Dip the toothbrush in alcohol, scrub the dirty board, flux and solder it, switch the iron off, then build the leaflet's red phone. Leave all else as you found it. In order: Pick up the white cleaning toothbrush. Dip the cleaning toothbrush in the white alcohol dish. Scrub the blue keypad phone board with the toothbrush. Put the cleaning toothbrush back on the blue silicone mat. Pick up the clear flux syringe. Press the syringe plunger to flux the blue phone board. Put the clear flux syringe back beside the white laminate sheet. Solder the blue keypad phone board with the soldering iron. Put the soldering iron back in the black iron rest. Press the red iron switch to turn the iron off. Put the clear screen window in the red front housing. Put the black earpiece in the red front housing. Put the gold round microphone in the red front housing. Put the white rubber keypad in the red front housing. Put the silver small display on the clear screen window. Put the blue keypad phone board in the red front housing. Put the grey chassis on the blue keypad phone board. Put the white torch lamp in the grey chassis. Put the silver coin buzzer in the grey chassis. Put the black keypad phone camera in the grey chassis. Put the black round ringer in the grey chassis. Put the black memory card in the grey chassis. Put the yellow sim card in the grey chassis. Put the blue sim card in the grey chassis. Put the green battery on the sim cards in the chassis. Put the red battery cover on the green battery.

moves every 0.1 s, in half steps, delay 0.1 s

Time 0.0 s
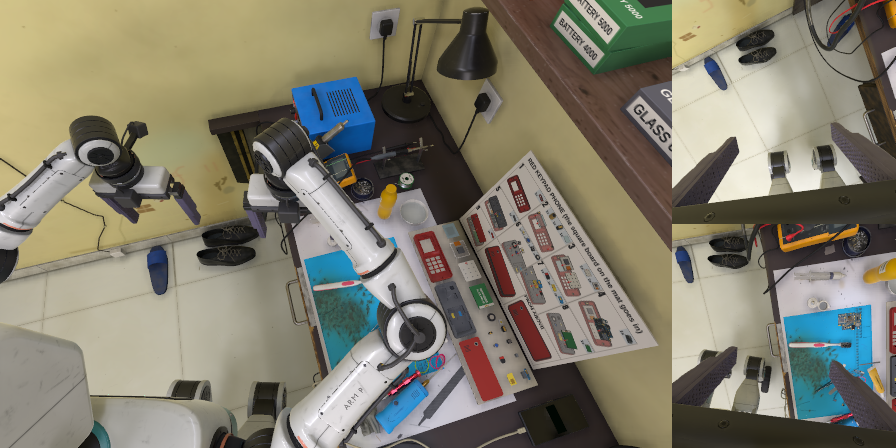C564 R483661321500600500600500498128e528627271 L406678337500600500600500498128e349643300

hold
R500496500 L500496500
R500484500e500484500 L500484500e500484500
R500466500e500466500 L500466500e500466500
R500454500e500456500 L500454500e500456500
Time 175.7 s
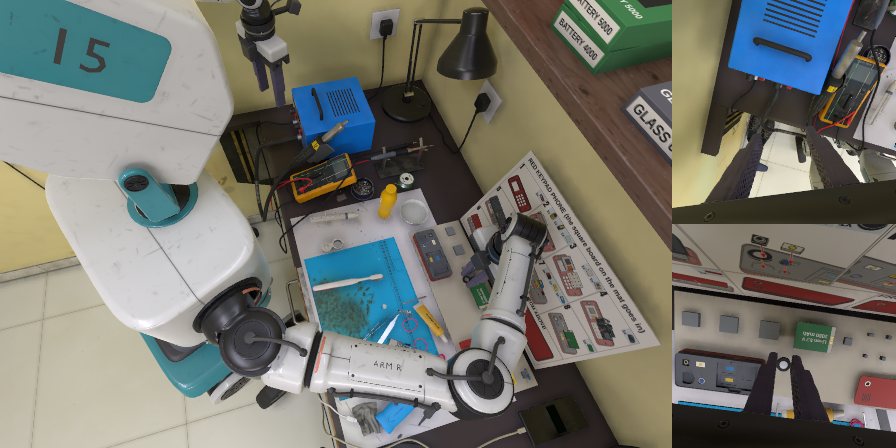C564 R584712316497600499527500404019e549635251 L461666420500600500566500425060e387606427

R439498582
R442496583
R442496583e501496561
R443500577e499494560
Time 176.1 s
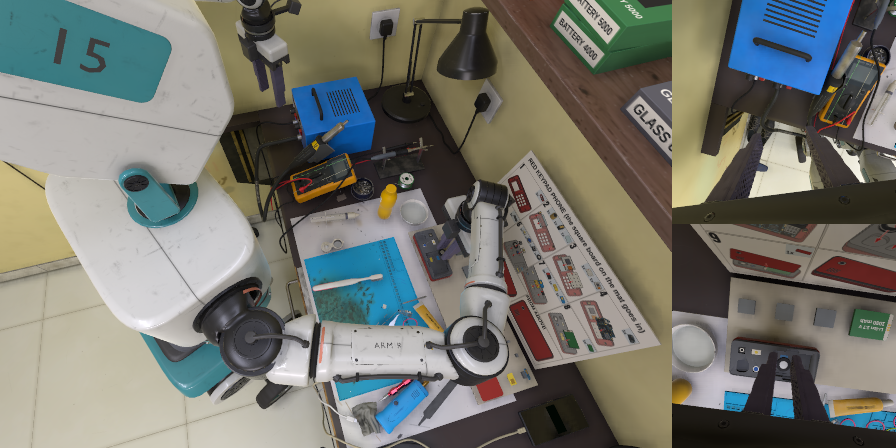C564 R571712334497600499527499404019e551636262 L461665420500600500566500425060e387606427

R458514556
R474528533
R488528515
R498520504
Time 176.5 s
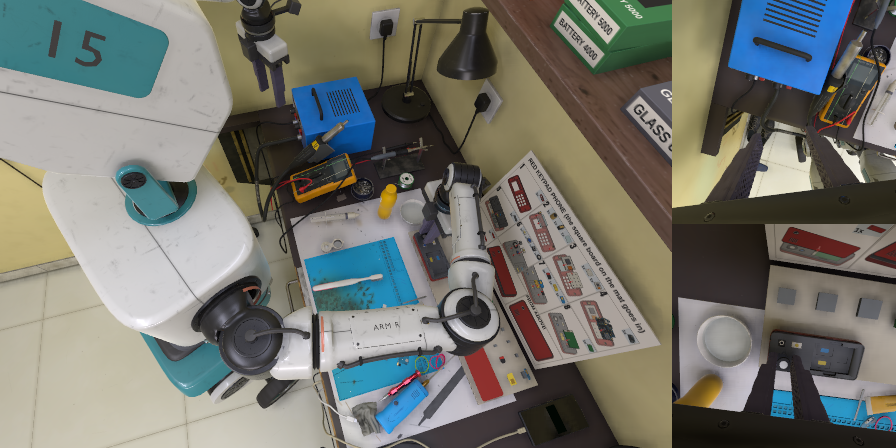C564 R563715345497600498527499404019e550636273 L461666420500600500566500425060e387605427

R500510500
R500504500
hold
hold
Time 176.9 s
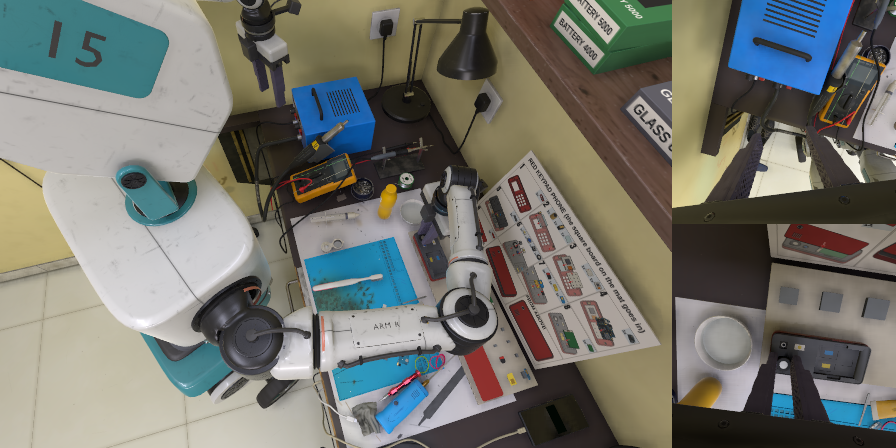C564 R563718345497600499527500404019e550638273 L461666420500600500566500425060e387605427

hold
hold
hold
hold
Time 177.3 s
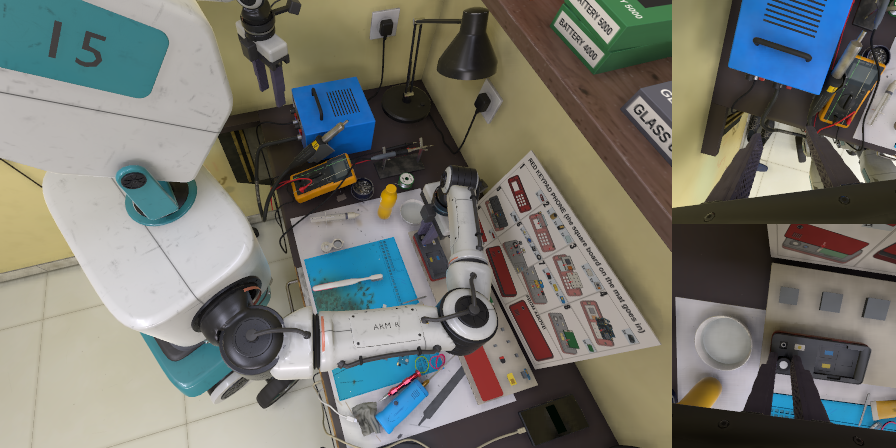C564 R563717345497600499527500404019e550638273 L461666420500600500566500425060e387605427

R500500500500500500505
hold
hold
hold
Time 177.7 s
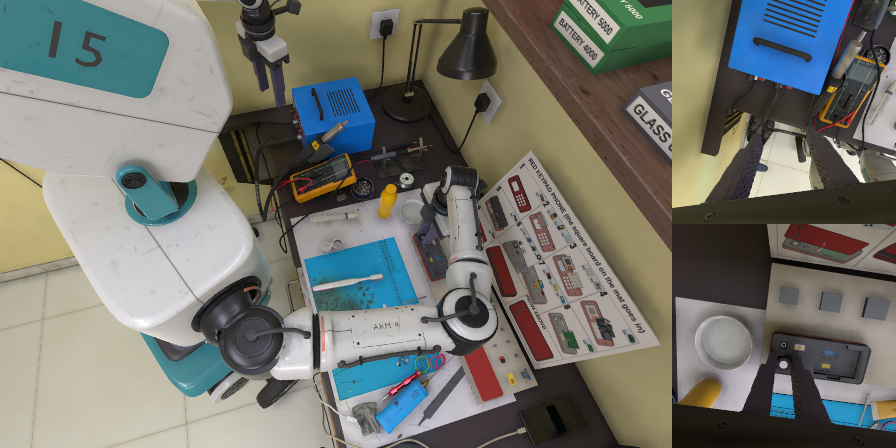C564 R563717345497600499527500404024e550638273 L461666420500600500566500425060e387605427

hold
hold
hold
hold
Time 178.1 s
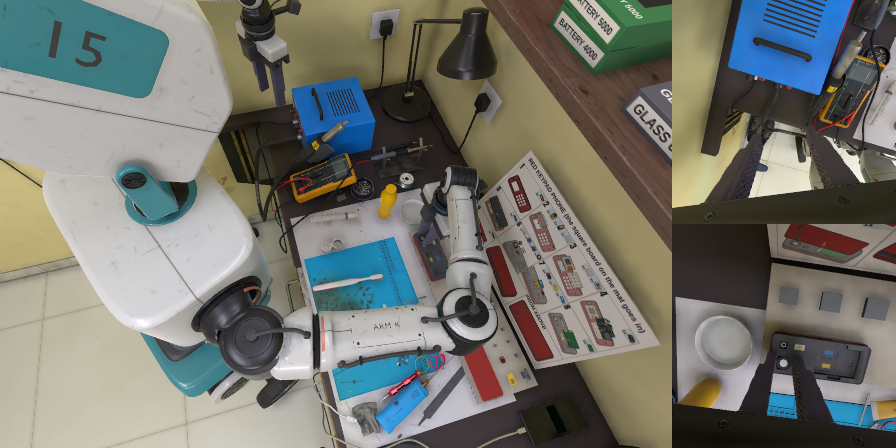C564 R563717345497600499527500404024e550638273 L461666420500600500566500425060e387605427

R502488496500498500500
R507478488500494500496
R519478464502478499500
R533488436502462499500
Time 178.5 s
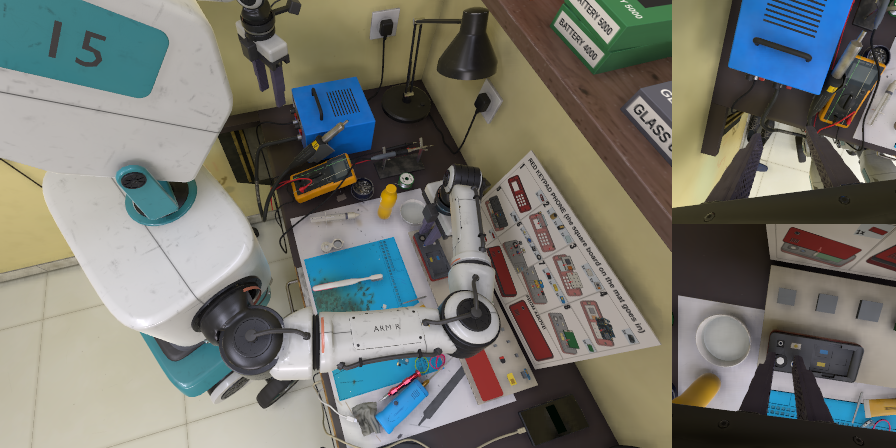C564 R564714343497600499531500405024e550637272 L461666420500600500566500425060e387605427

R542496418500454500506
R545500411500450500500
R545500411501448502500e494494432
R545500411501448502500e491490434
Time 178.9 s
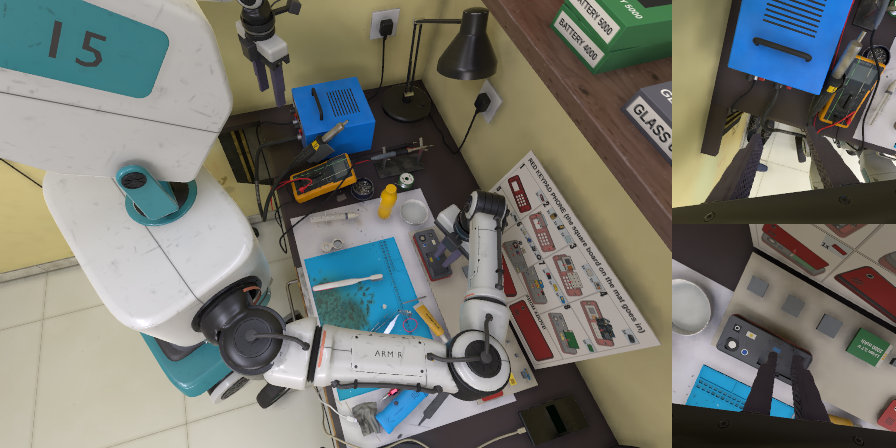C564 R573714326498600499562501422020e550636257 L461666420500600500566500425060e387605427

R545500411500448500500
R544500410500448500500
R546500409500448500500
R547500410502448499500
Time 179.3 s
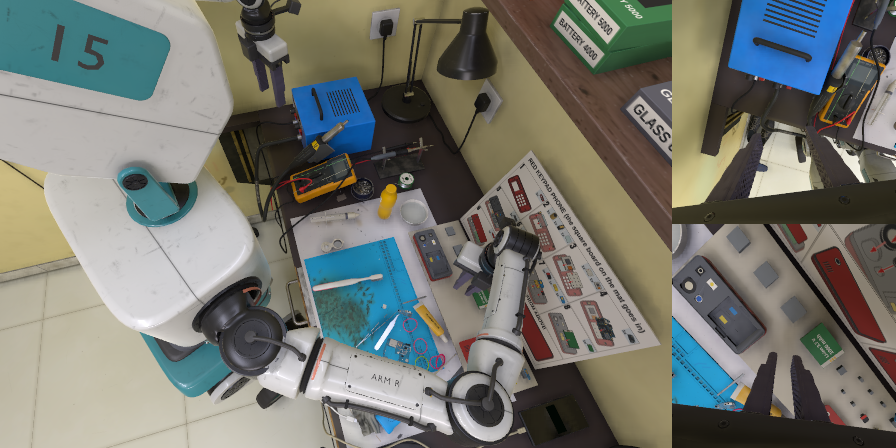C564 R583713306497600500587502451020e548635243 L461665420500600500566500425060e387605427

R545500411502446499500
R545500411500446500500
R545500411500448500500
R545500411500448500500
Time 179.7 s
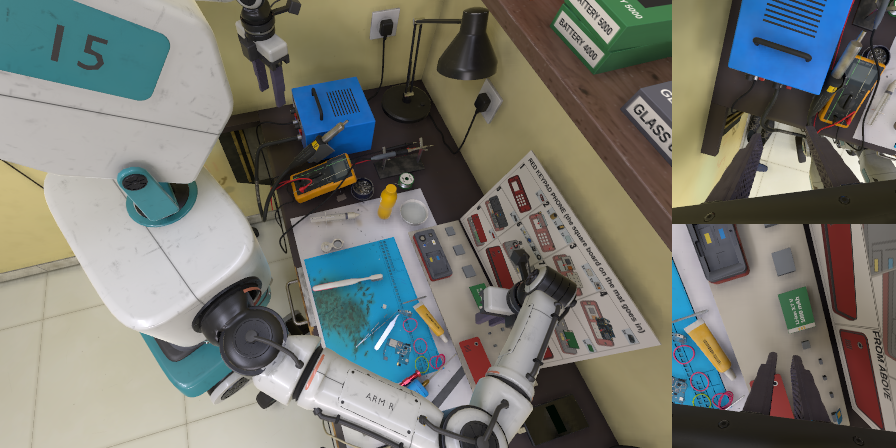C564 R593713286497600500599503489020e544636233 L461665420500600500566500425060e387605427

R543502415500450500500e493494481
R538506426500456500500
R525514450500470500500
R509522477500486500500
